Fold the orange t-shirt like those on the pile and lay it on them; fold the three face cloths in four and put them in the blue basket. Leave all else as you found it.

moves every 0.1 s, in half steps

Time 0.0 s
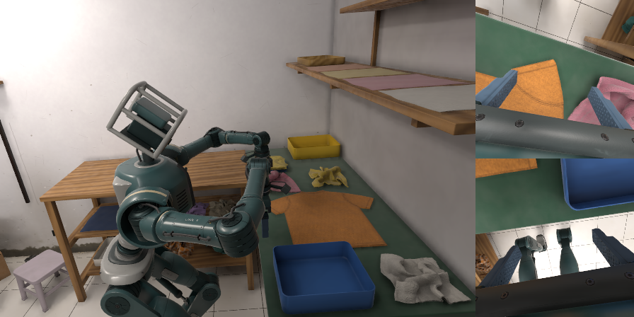C521 R508648468501600500511500401110e490603395 L516654559500600500489500599110e461609609

hold
L500492509
L497478521500498500500
L496460537501496497500
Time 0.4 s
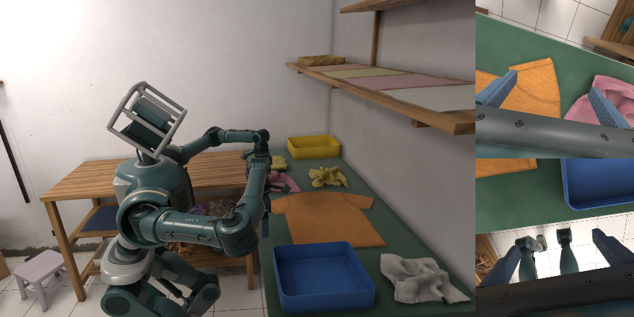C521 R508648467501600500511500401110e490603395 L515651563500600500488500599110e460609610

L495446551
L494440558501496497500
L494438561501496497500
L494438561501496497500
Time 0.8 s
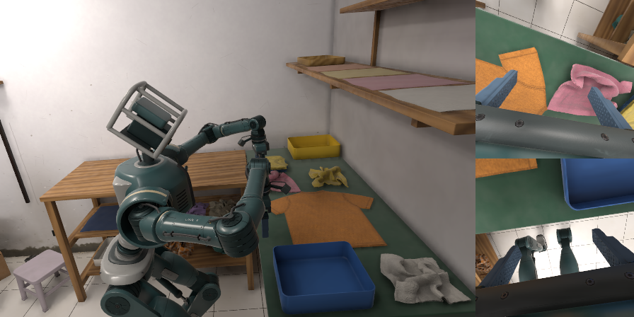C521 R508648468501600500511500401110e490603395 L514638575502600501486500599110e454605613

L495438560501496497500
L495438560501496497500e476476509
L494440561501496497500e475468508
L493440559501496497500e471460505
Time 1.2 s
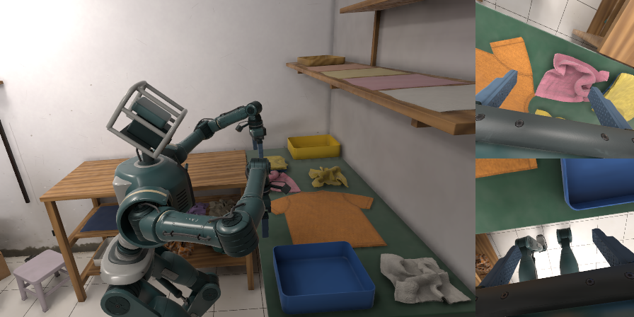C521 R508648468501600500511500401110e490603395 L513625588504600501483500598110e448600616

L494440558501494497500e476460500
L495438560501494497500e477458498
L494438558501496497500e478456495
L494438558503496496500e480452492
